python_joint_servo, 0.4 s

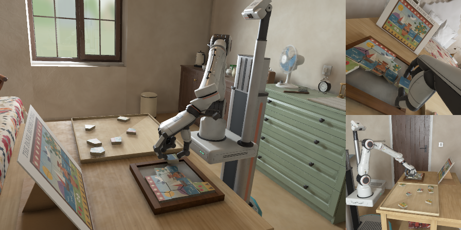R joints -50 8 113 -60 52 71, 496 366 45, 3 0 -100, 100 -8 3, 22, tips 24 37 155, 24 96 157, 9 64 89, -15 60 80, -31 59 72. Torso joints 324. Base. Camera 939 1238 529, -43 -86 -30, -90 43 7
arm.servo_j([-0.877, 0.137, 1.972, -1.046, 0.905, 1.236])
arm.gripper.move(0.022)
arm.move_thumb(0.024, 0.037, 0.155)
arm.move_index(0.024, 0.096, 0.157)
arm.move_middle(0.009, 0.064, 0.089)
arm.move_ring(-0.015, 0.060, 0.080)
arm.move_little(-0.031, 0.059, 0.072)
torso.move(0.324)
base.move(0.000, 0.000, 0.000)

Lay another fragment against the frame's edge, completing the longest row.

arm.servo_j([-0.877, 0.151, 1.982, -1.059, 0.886, 1.268])
arm.gripper.move(0.007)
arm.move_thumb(0.025, 0.049, 0.151)
arm.move_index(0.026, 0.086, 0.153)
arm.move_middle(0.009, 0.063, 0.089)
arm.move_little(-0.030, 0.059, 0.073)
